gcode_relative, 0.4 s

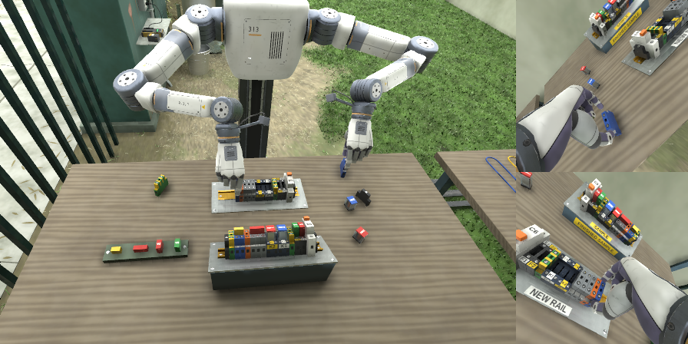R 592 -129 52, 0 1 -100, 100 3 0, 25, tips 15 18 124, 14 71 125, 6 45 63, -10 43 56, -22 41 51. L 507 234 61, 0 0 -100, -97 24 0, 32, tips 15 -14 124, 15 -79 125, 6 -43 74, -10 -40 66, -21 -39 60. Base. Camera 1140 -158 693, -68 11 -72, 11 99 5

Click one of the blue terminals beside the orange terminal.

T1 G91 G1 X-0.5 Y0.0 Z2.8 A0.0 B0.0 C0.0 S36.1
T1 M100 (thumb) -0.1 -5.5 0.2
T1 M100 (index) -0.1 9.9 0.0
T1 M100 (middle) 0.0 -0.2 6.5
T1 M100 (ring) 0.1 -2.0 5.5
T1 M100 (little) 0.1 -1.6 4.9
T2 G91 G1 X0.1 Y0.1 Z-11.5 A0.0 B0.0 C0.0 S24.0
T2 M100 (thumb) -0.1 -3.9 0.0
T2 M100 (index) 0.0 5.2 0.0
